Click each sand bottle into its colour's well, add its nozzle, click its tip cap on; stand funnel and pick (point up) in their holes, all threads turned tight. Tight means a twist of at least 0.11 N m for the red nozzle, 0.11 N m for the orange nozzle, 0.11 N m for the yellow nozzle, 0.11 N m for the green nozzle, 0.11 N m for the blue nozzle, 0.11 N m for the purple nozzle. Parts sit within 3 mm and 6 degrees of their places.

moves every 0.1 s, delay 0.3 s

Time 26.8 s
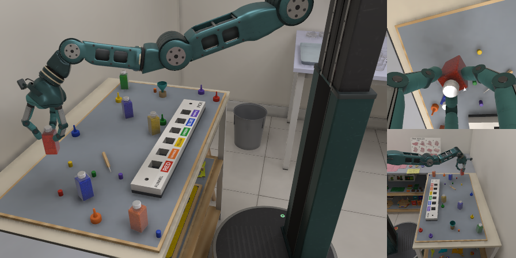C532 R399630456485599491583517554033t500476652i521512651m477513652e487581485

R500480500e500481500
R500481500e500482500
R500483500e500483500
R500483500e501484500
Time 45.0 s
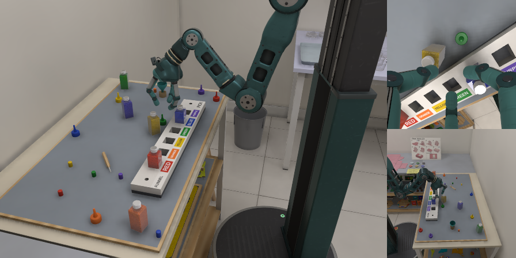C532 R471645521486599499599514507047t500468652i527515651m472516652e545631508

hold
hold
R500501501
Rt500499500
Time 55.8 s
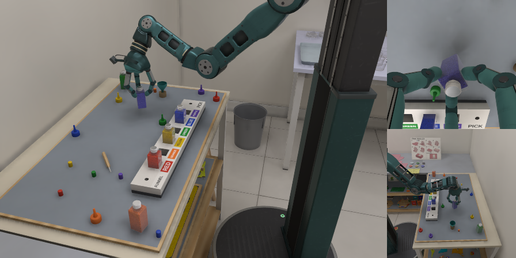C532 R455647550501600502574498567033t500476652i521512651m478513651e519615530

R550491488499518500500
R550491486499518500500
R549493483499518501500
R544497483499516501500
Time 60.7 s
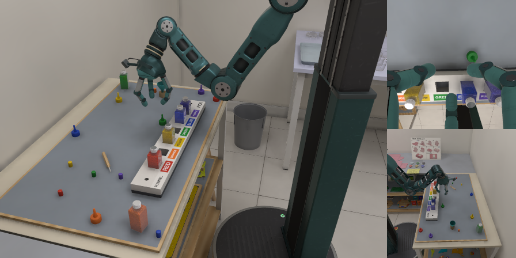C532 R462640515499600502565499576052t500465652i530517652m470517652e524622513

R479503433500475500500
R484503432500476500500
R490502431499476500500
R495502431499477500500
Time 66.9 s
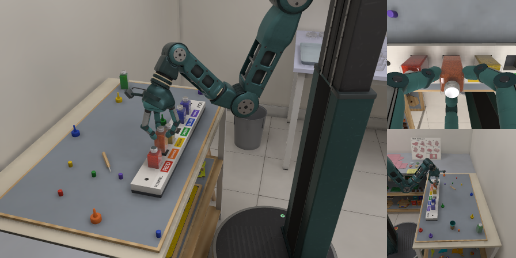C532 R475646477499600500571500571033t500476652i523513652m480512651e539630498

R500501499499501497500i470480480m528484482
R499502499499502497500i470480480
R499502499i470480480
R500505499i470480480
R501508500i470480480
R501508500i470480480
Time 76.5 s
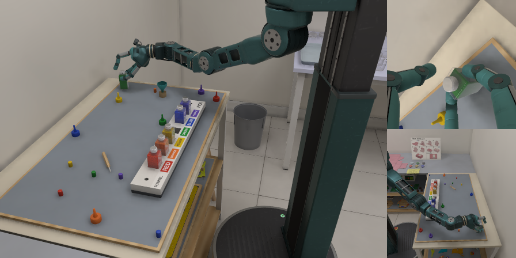C532 R422655611425567501567575499041t500466652i523513657m478513657e518621560

R499493500
R499483497500499500500
R497475482498494503500
R497473464496488506500
R499475452495484507500
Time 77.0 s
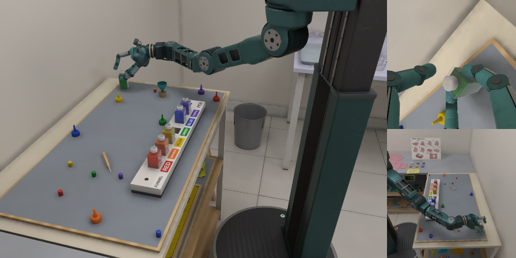C532 R422653611426567501567574499040t500466652i523513658m478513658e519622559

R502478448495483506500
R506483447495483506500
R510485447496483505500
R514486446497482505500
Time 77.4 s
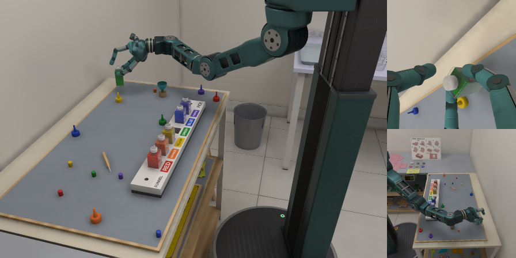C532 R421642592422560481560580507040t500466652i523513658m478513658e520628555

R518486447497482504500
R521489448498482503500
R524490449499482503500
R527492450499482502500
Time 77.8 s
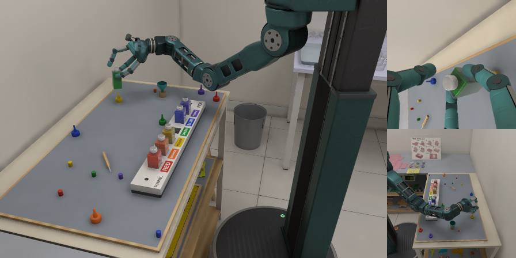C532 R427636570426554460551584517040t500466652i523513658m478513658e522636549

R529494452500482501500
R532496454501482501500
R534498455502482501500
R537500456502482500500
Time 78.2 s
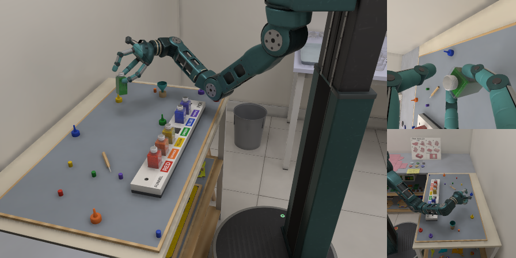C532 R436633551435552445544585527040t500466652i523513658m478513658e525642543

R538502458503482500500
R540504461504483499500
R542505463505483499500
R544507464506483498500
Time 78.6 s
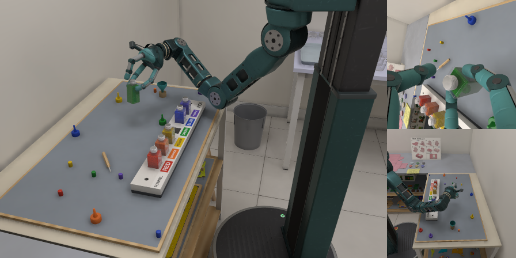C532 R453632530452554431534584542040t500466652i523513658m478513658e529648538

R545510466506484498500
R545513469507484498500
R543515474507485499500
R528518484505490499500
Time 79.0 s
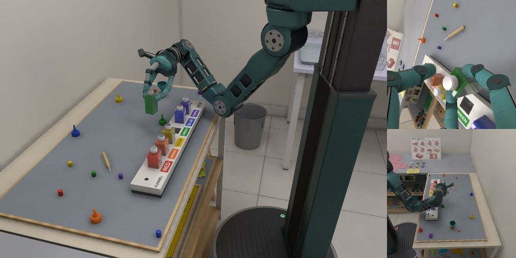C532 R469635517467560427526580554040t500466652i523513658m478513658e533653531

R512519493
R502513499
hold
hold
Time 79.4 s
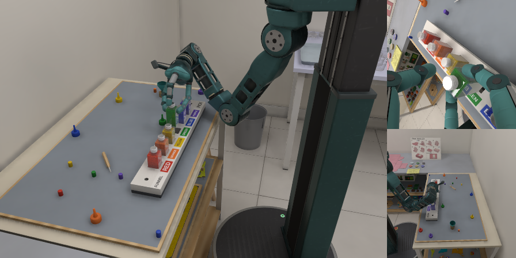C532 R484642508480567428518574565040t500466652i523513658m478513658e539657526

hold
R500500502498500501500
R501500505496501501500
R501501504496501501500
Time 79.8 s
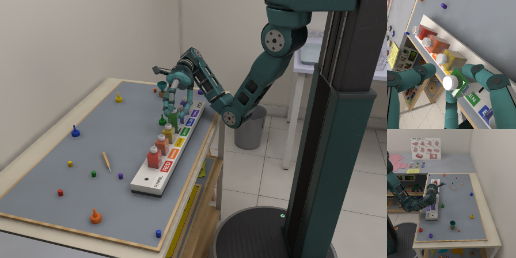C532 R484645508480567428518575564041t500466652i523513658m478513658e539658525

R500502502
R500506500
R500509500
R501507500
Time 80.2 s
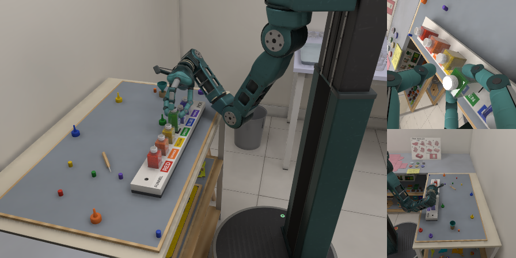C532 R484645509479563425517578561041t500466652i523513658m478513658e540658525

R500503500
hold
hold
R500507500
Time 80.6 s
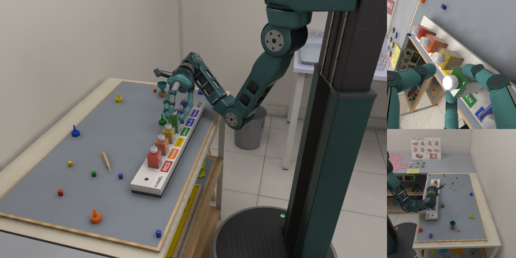C532 R484648509479563425517578561041t500466652i523513658m478513658e541659525

R500513500
R500515500
R500513500
R500513500
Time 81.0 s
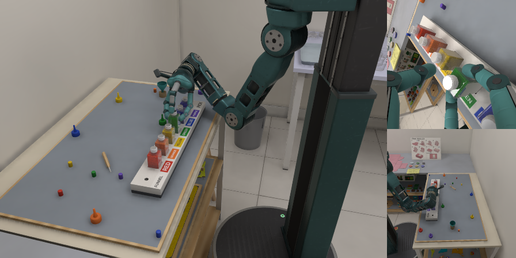C532 R484650509479563425517578561041t500466652i523513658m478513658e542659524

R500516500
R499515500
R498513500m511494496
R499501500
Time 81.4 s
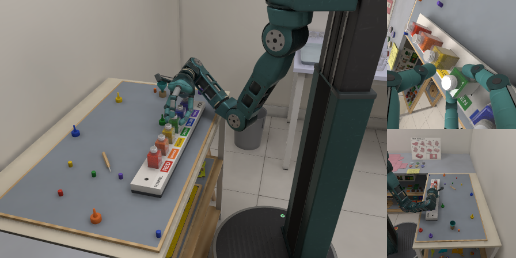C532 R484652509478562425516578560040t500466652i523513657m479512657e543659523

R499493499
R499492499
hold
hold
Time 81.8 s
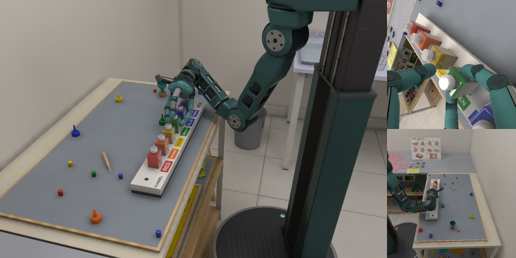C532 R484653509478563425517578561041t500466652i523513658m478513657e543660523

hold
Ri506504500m495503500
Ri511507499m491505499
Ri510506498m489506498
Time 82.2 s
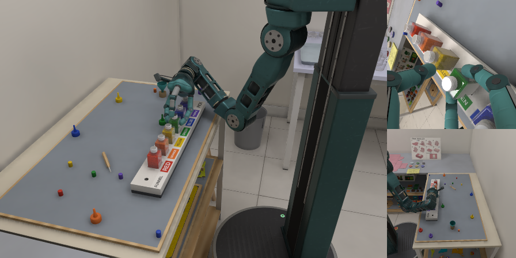C532 R484651509479563426517577561041t500466652i522513658m476514658e543659523

Ri508504498m493504498
Ri501500498m499500498
Ri498499497m503499497
hold
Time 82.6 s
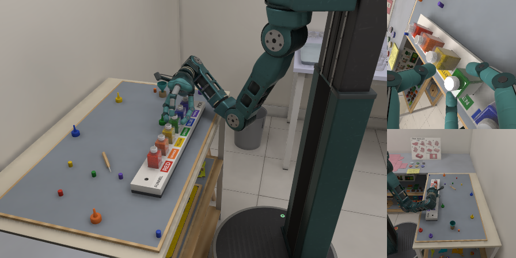C532 R484650509479563425517578561054t500466652i531518656m468518657e542659524

Rm501499498
hold
Rm500500499
hold
hold
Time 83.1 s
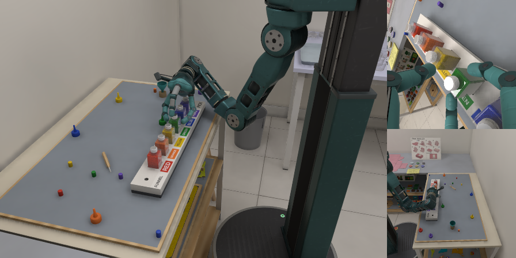C532 R484651509479563425517578561052t500466652i530517653m470517653e542659524

R500490500
R500481500
R500476500
R500477500
R500485500
hold
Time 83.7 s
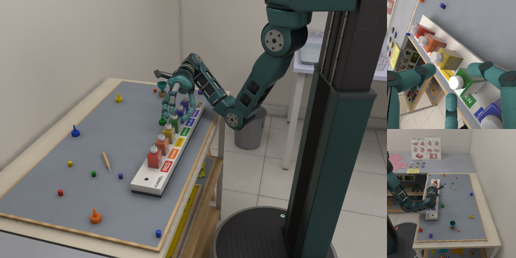C532 R484646509479563426517577561052t500466652i530517653m470517653e540658526

hold
hold
R490498497501505495500t500501500i498499499m501499500
R477495494503511489500t500510497i486492495m512493496
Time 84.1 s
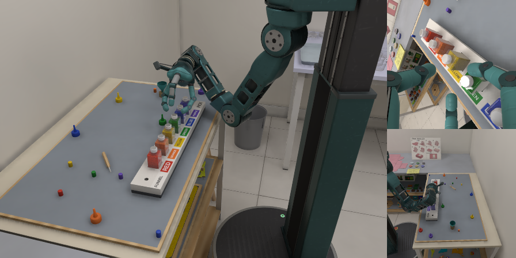C532 R484641509479563426517577561052t500466652i530517653m470517653e539657527

R458493493503518483500t500502500i497498500m502499500
R443492494503524481500t500507498i491495497m509495497
R434493497502527484500t500497502i504503502m497502502
R432496501502526488500t500498501
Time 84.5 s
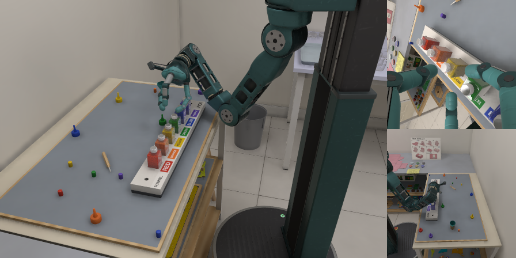C532 R475639507478568430536572559037t500472651i522513651m477514651e534655527

R431499505503525491500
R431502508505523493500
R432507510507522494500
R432510512510522495500
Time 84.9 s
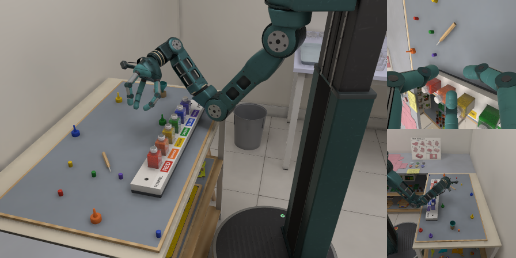C532 R447638508470576442568560543043t500470652i525515652m474515652e521648526

R433512513514522496500
R435514512517520497500
R442522510519518499500
R452529508518514500500
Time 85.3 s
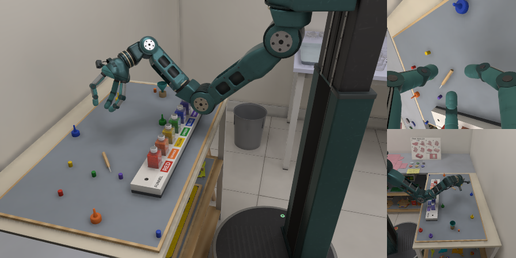C532 R419642513462585462583549527044t500469652i526515652m474515653e507639522

R469532504512509501500
R483527501
R494517500502501501500
hold
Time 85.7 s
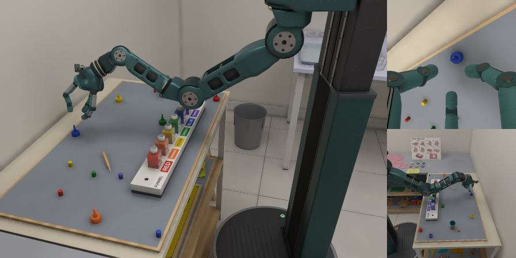C532 R399652516459591489588542520044t500469652i526515652m474515653e499631515

R500501500
R500501500
hold
R499502499
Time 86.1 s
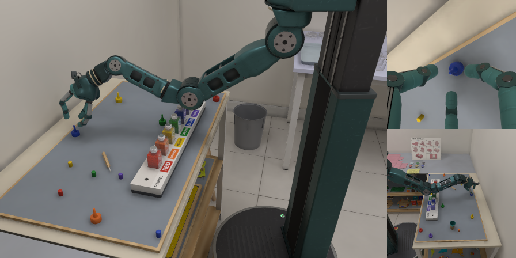C532 R398656516458591491588543520044t500469652i526515652m474515653e499632514

R496510497
R492519495
R490523496
R490521498
